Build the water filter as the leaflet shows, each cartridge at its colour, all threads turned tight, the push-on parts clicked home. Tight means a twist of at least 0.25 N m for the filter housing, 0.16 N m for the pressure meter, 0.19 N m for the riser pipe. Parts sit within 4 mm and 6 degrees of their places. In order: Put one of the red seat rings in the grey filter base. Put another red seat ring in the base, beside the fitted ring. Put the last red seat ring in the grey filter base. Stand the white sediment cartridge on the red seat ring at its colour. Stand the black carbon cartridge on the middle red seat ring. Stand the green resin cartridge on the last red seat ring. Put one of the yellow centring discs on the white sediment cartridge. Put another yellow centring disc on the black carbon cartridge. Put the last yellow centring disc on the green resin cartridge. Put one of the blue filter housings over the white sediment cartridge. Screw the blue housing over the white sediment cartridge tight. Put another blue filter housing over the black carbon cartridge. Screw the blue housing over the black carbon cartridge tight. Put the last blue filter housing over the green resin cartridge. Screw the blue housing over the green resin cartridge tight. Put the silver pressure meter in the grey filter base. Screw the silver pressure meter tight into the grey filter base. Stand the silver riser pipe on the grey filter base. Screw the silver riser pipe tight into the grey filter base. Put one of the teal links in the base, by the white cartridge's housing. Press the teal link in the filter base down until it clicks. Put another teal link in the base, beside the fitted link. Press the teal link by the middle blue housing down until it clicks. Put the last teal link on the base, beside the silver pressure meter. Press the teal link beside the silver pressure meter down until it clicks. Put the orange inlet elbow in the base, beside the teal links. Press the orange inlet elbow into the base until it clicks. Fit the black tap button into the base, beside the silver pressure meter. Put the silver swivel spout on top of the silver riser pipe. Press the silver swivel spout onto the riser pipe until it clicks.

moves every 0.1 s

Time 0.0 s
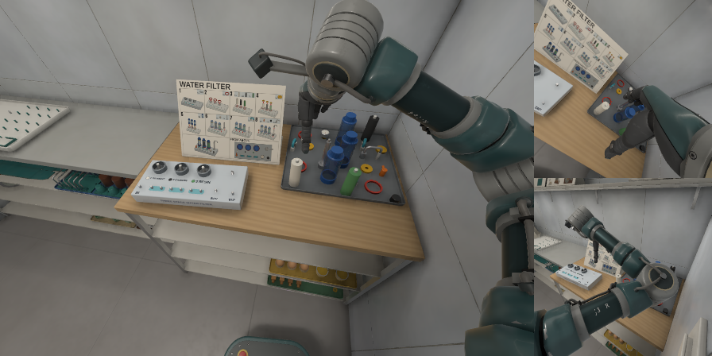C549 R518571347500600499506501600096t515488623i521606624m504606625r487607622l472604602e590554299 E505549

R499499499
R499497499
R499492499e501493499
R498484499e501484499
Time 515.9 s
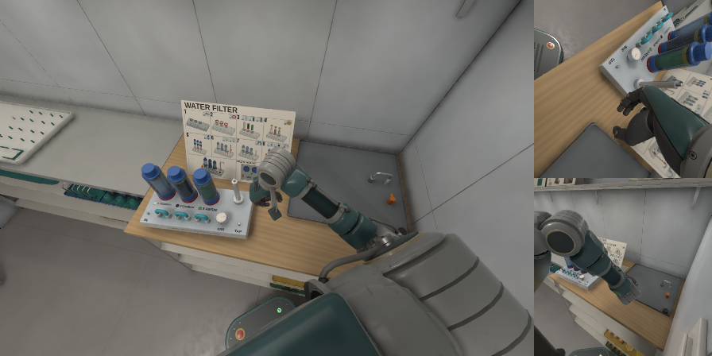C555 R502651331545587518411544507028t515525624i524568626m507569625r490540566l479539560e567624284 E473556

R499499498e466523470
Re464520471
Re472514479
hold
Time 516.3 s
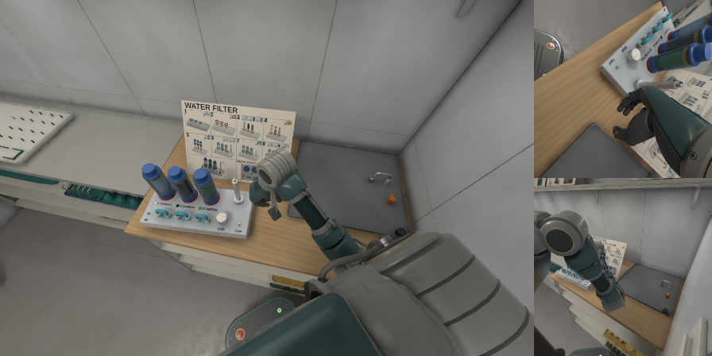C555 R502651331545587518411545507028t515525624i524568626m507569625r490540566l479539560e554632273 E473556

hold
hold
R503495501
R508491504
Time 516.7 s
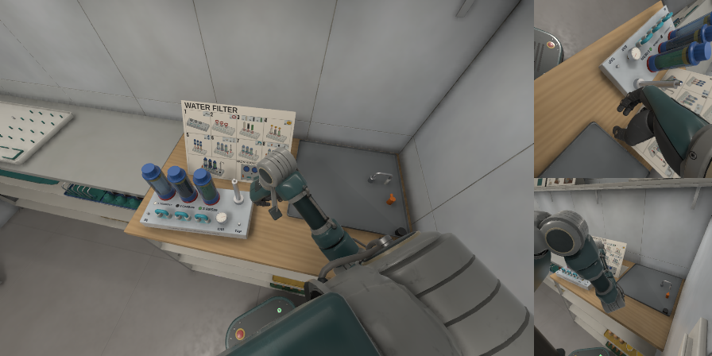C555 R503650332545587519411545507028t515525624i524568626m507569625r490540566l479539560e553632273 E473556

R519491511
R530494518
R540497520e522492504
R545498517e525492499
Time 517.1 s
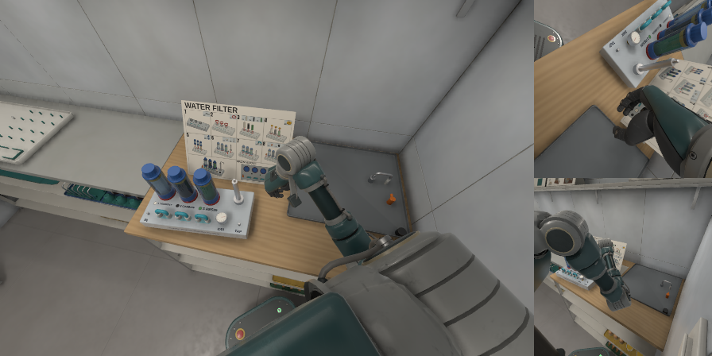C555 R513648338545587519411545507028t515525624i524568626m507569625r490540566l479539560e559630275 E473556

R548499508e528492491
R548499499e530491484
R546499492e529491478
R541500488e526492477
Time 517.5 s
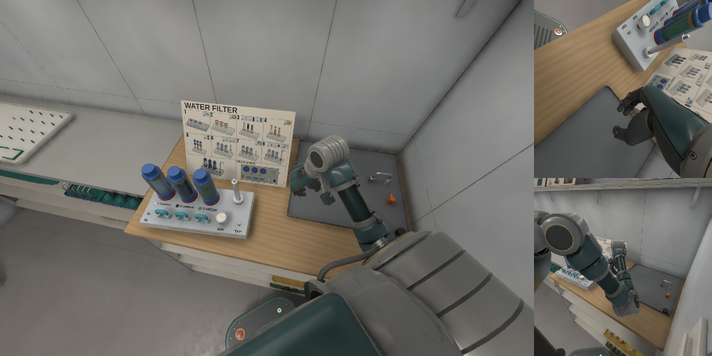C555 R535648339545587519411545507028t515525624i524568626m507569625r490540566l479539560e571627270 E473556

R530501489e518494481
R519503493
R508502497500499499500
R502501498
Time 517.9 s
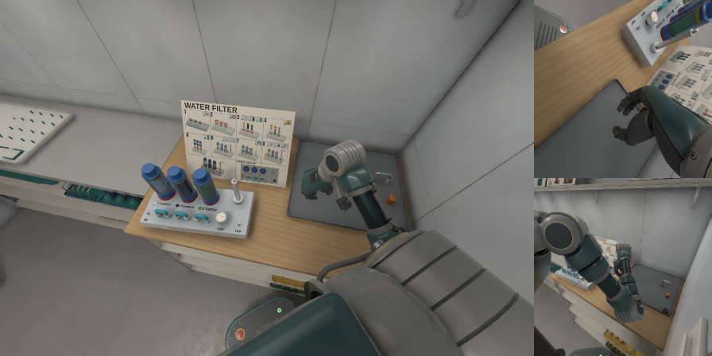C555 R542649337545587519411545507028t515525624i524568626m507569625r490540566l479539560e576625264 E473556

hold
hold
R502497500
R507495502
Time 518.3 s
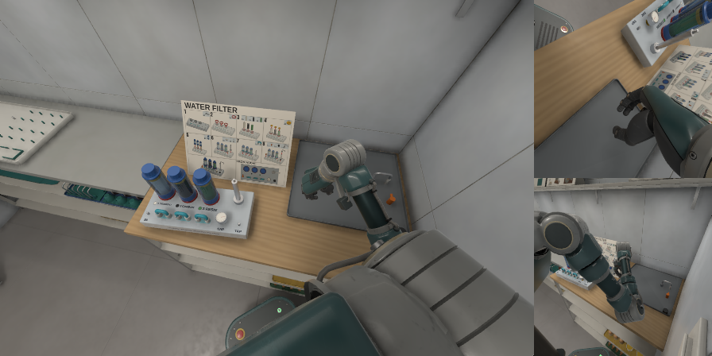C555 R542648337546587519411545507028t515525624i524568626m507569625r490540566l479539560e576625264 E473556

R519497507501500501500
R532503512502500501500
R544508517503503501500e512493492
R549510519503505501500e510494495
